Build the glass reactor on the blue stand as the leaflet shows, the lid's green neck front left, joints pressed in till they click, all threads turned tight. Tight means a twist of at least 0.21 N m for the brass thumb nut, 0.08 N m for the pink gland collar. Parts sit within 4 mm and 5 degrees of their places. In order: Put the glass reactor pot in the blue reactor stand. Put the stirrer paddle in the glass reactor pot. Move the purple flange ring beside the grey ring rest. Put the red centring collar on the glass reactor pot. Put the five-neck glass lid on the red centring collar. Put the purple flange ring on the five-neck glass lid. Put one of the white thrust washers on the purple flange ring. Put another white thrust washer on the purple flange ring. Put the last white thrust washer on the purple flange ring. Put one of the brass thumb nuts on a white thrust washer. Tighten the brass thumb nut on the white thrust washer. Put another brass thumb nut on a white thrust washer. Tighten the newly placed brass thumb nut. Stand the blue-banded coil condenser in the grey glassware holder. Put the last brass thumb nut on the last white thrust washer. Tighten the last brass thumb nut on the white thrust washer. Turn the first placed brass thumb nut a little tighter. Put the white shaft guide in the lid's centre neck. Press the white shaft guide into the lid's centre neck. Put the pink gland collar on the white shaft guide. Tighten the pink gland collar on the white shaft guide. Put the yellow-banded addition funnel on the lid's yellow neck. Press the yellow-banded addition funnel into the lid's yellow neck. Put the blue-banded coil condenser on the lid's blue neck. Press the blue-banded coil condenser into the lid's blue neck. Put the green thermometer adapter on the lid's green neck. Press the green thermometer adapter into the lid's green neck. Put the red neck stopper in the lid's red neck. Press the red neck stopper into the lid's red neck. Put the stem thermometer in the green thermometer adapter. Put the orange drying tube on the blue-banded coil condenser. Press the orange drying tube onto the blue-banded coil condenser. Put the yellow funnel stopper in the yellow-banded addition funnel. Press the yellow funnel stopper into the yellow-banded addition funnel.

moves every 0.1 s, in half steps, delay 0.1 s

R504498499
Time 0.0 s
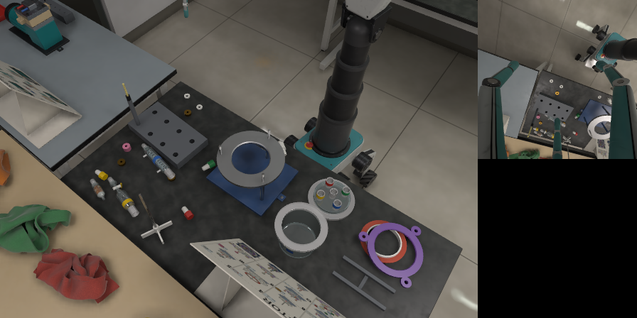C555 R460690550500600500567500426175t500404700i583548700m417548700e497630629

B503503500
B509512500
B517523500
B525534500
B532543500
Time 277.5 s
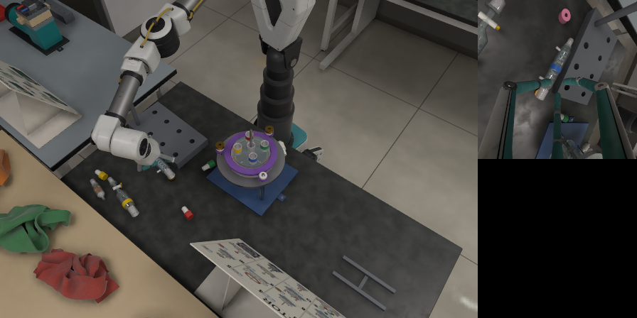C555 R427764434504589546570465562030t500479699i519511700m482511699e439681487

R502510508
hold
hold
hold
hold
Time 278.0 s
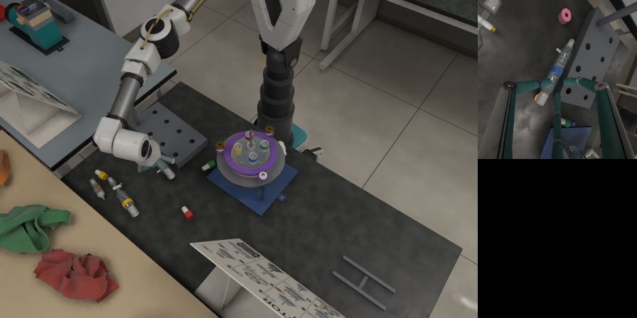C555 R426766435503589546571466562030t500479699i519511700m482511699e438682488

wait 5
Rt500490501i497498500m503498500
hold
Rt500491501
Rt500491500
Rt500492500
Rt500492499
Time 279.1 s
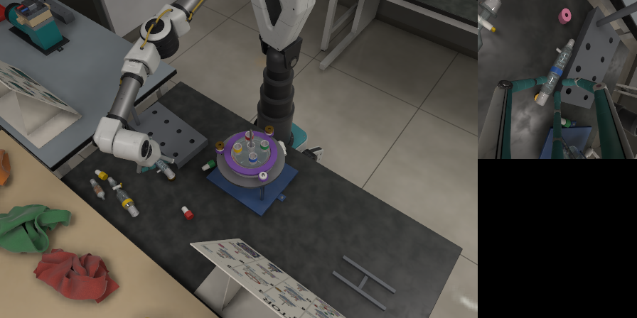C555 R426766435503589546571466562035t500465700i516509700m485509699e438682488

Rt500494499
hold
hold
hold
R504508509
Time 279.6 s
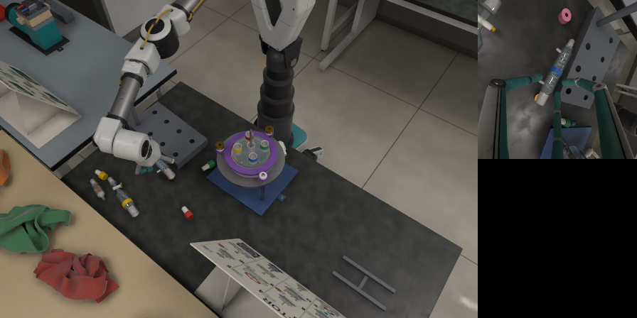C555 R426766435503589546571466562040t500457699i516509700m485509699e438682488

R504522517500498500500
R504536524
R504542526
R503538522
R502528518
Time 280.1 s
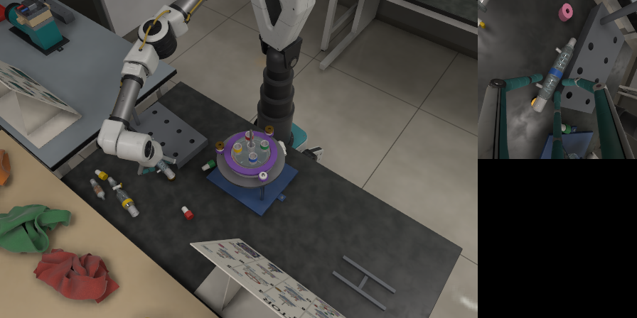C555 R426773438502589546570466562040t500457699i516509700m485509699e435685491

R503516512
hold
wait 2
R504498501
hold
Rt500509500
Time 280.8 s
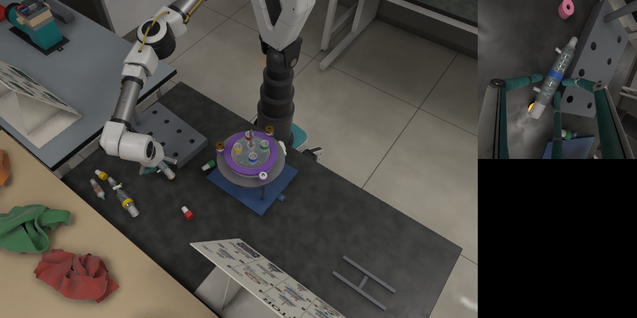C555 R427775440503589546570466562040t500457699i516509700m485509699e434687493

Rt500507501
Rt500507501
Rt500507501
Rt500509500
Rt500509500
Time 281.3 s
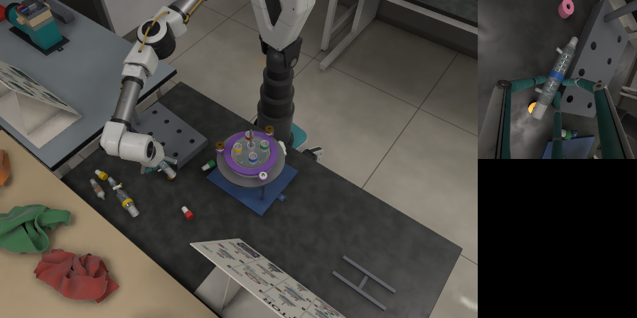C555 R427775440503589546570466562032t500469701i516509700m484510700e434687493

Rt500510499
Rt500510499m501496500
Ri499497499m502494499
Ri499495499m503492498
Ri499494498m503490497
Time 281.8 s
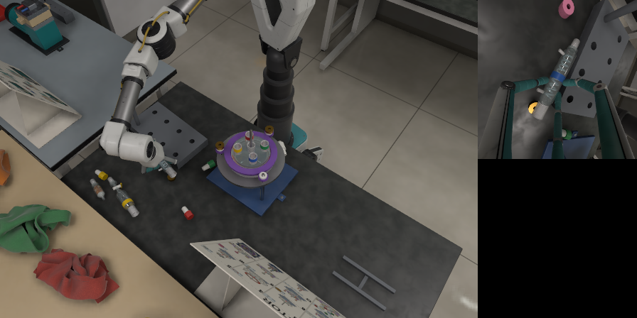C555 R427775440503589546570466563031t500472701i515510700m484511700e434687493

Rt500509498i499493499m504489497
hold
hold
R502490500
R501480496
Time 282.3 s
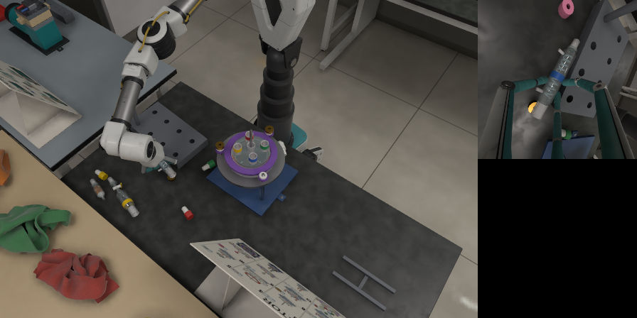C555 R427775440503589546570466562031t500470701i515509699m484509699e434687493

R502464493
R502454491498500499500
R505446497493502496500
R510444508485504491500
R517434520474506486500
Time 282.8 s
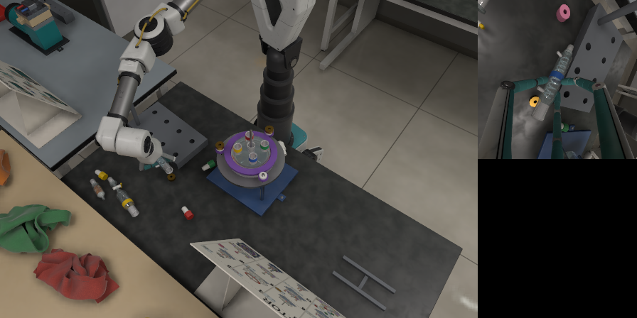C555 R427767438504590543570467563030t500471701i516505699m484509700e430683495

R522428530467506481500i500507501m501500500
R520432530469506481500i500511501m501499500
R518446524476506485500i500507501m499496500
R514466515485504489500i500499500m498490499
Rm499489498
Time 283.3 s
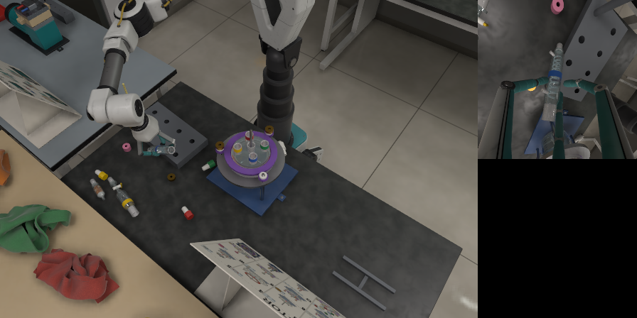C555 R430757442514596524569473567032t500472701i515512700m486514700e414680513

Ri500497499
hold
hold
hold
R505488505497502497500
R509480510490504494500
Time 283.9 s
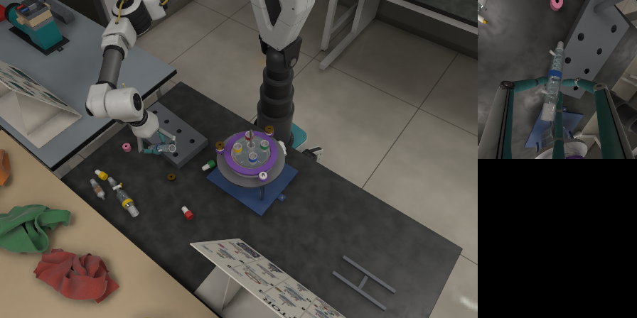C555 R431756442516596523569473567031t500471701i515509699m486513700e413680514

R515464521478506487500
R522452532466508480500
R529448544454510472500
R534452553444512466500
R539460558439514461500
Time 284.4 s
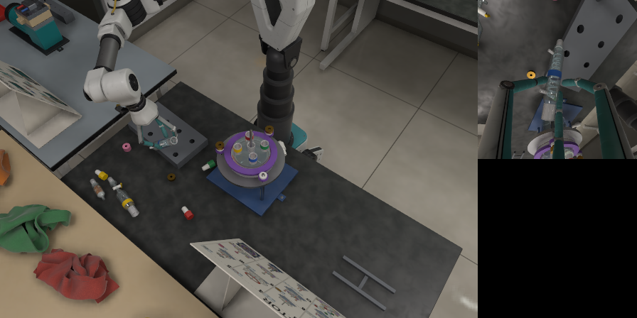C555 R435749445527596503568479570031t500471701i515509699m487512700e404684536

R540468560434514459500i500498500m501498499
R541474558434514457500m505496499
R541478558434512457500m508494498
R543482557434512457500m509492498
R542484553434512459500m509489497
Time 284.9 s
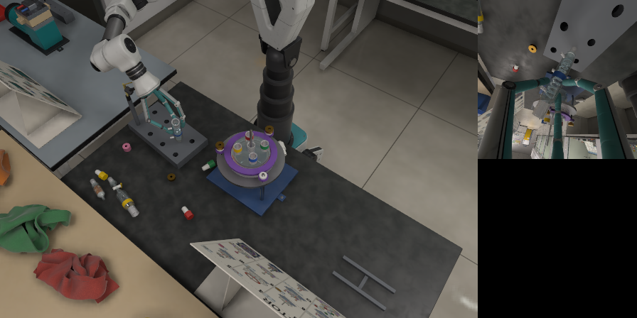C555 R444743454550577460570491571030t500474701i516509699m483512700e405697575

R537486549441512461500m508487496
R531490542449510467500
R524496529463508476500
R517504518473506484500
R511514510
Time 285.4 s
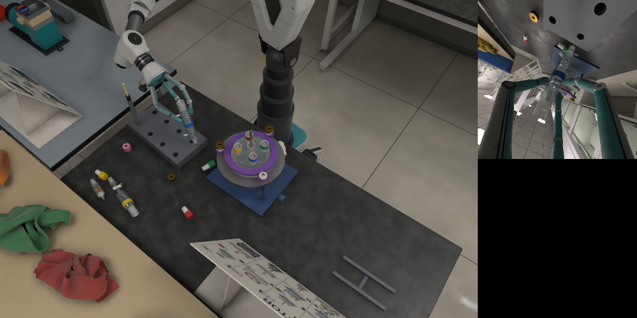C555 R451739461561545435574499568029t500473701i516509699m485511700e415707598

R507520504
R504518501
hold
hold
hold
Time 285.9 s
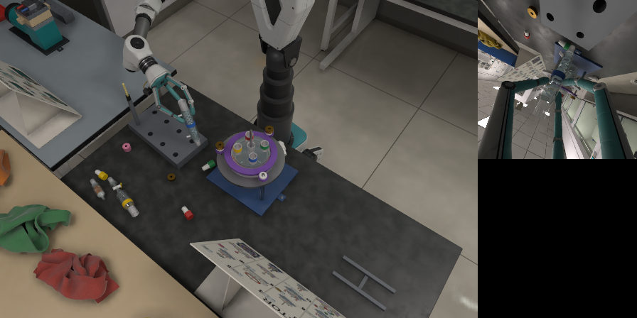C555 R452741462561540432574500567029t500473701i516509699m485511700e418709600

hold
hold
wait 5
R502494500506500507500
R502492500512500514500
R502488500519498520500
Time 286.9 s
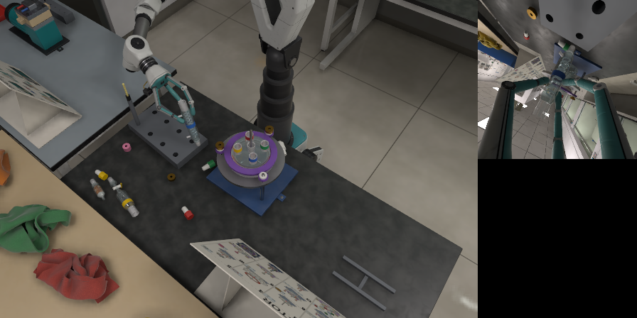C555 R452742462560543433574501567029t500473701i516509699m485511700e416708599

R502488500525498525500
R502486500525500525500
R500488500522500523500
R500492502514500517500
R502494501509500510500
